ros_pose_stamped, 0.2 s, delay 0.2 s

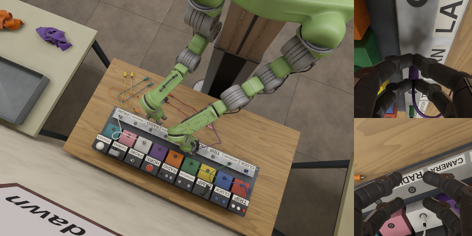R 440 -273 164, 0 1 -100, 34 94 0, 23, tips 18 -20 147, 18 20 147, -18 20 146, -18 -20 147. L 506 -22 68, 0 43 -90, -100 0 0, 0, tips 18 4 146, 18 -5 146, -18 -8 147, -18 10 147. Base. Camera 654 -60 1237, -23 -10 -97, -40 92 0
right_pose: {position: {x: 0.4401, y: -0.2732, z: 0.1642}, orientation: {x: -0.173, y: -0.985, z: -0.002, w: 0.000}}
right_gripper: {position: 0.0234}
right_thumb: {thumb_x: 0.0184, thumb_y: -0.0198, thumb_z: 0.1466}
right_index: {index_x: 0.0184, index_y: 0.0196, index_z: 0.1466}
right_middle: {middle_x: -0.0184, middle_y: 0.0199, middle_z: 0.1464}
right_ring: {ring_x: -0.0184, ring_y: -0.0200, ring_z: 0.1465}
left_pose: {position: {x: 0.5058, y: -0.0217, z: 0.0685}, orientation: {x: -0.689, y: 0.690, z: 0.156, w: 0.155}}
left_gripper: {position: 0.0000}
left_thumb: {thumb_x: 0.0184, thumb_y: 0.0042, thumb_z: 0.1456}
left_index: {index_x: 0.0184, index_y: -0.0050, index_z: 0.1460}
left_middle: {middle_x: -0.0184, middle_y: -0.0076, middle_z: 0.1470}
left_ring: {ring_x: -0.0184, ring_y: 0.0100, ring_z: 0.1470}
base: {forward: 0.0000, left: 0.0000, turn_left: 0.000}

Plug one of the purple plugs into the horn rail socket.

right_pose: {position: {x: 0.4396, y: -0.2732, z: 0.1644}, orientation: {x: -0.173, y: -0.985, z: -0.002, w: 0.000}}
right_thumb: {thumb_x: 0.0184, thumb_y: -0.0199, thumb_z: 0.1466}
right_index: {index_x: 0.0184, index_y: 0.0197, index_z: 0.1466}
right_middle: {middle_x: -0.0184, middle_y: 0.0197, middle_z: 0.1463}
right_ring: {ring_x: -0.0184, ring_y: -0.0203, ring_z: 0.1466}
left_pose: {position: {x: 0.5053, y: -0.0214, z: 0.0684}, orientation: {x: -0.689, y: 0.691, z: 0.154, w: 0.154}}
left_thumb: {thumb_x: 0.0184, thumb_y: -0.0212, thumb_z: 0.1293}
left_index: {index_x: 0.0184, index_y: 0.0315, index_z: 0.1194}
left_middle: {middle_x: -0.0184, middle_y: 0.0320, middle_z: 0.1193}
left_ring: {ring_x: -0.0184, ring_y: -0.0297, ring_z: 0.1201}
base: {forward: -0.0001, left: 0.0000, turn_left: 0.000}
